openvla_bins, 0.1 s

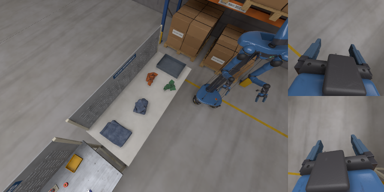R 1146 -40 1758, -31 86 41, -91 -40 15, 94. L 1663 75 1723, -4 92 39, -100 -3 -2, 94. Base. Camera 1799, 3 -42 -91

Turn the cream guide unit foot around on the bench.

128 128 128 128 128 128 255 128 128 128 128 128 128 255 141 127 122
